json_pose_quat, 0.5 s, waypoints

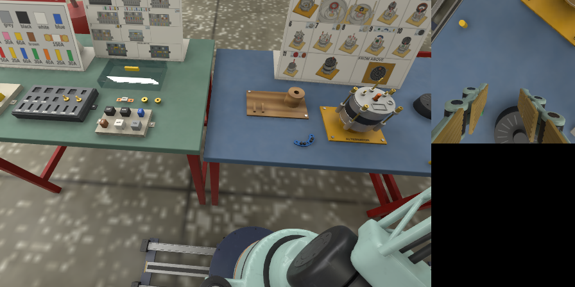R 574 -606 948, 0 2 -100, 87 50 1, 53. Base. Camera 49 215 1443, 53 3 -85, 7 -100 0
{"arm": {"position": [0.574, -0.606, 0.948], "rotation": [0.006, -0.501, -0.865, -0.007], "gripper": 0.053}, "base": [0.000, 0.000, 0.000]}

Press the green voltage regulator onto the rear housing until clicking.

{"arm": {"position": [0.566, -0.697, 0.886], "rotation": [-0.002, -0.448, -0.894, 0.003]}}
